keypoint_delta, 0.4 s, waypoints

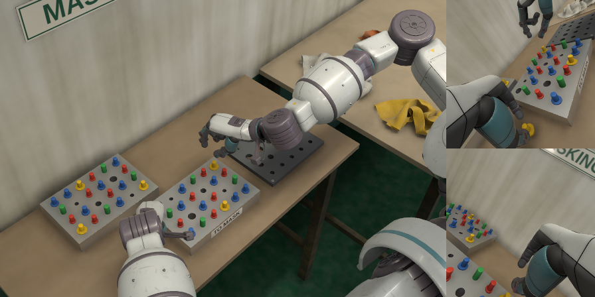R -15 1081 1042, -34 92 22, -77 -40 49, 11, tips 21 36 153, 23 80 155, 9 55 93. L -156 1156 788, -1 100 6, 15 6 -99, 11, tips 21 -36 153, 23 -80 155, 9 -54 93. Base. Camera 2031, 1 72 69, 100 -1 0

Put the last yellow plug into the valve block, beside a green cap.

R500500500503502498496498502t500500500i500500500m500500500 L500518500501500496499499505t500500500i500500500m500500500 B500500500
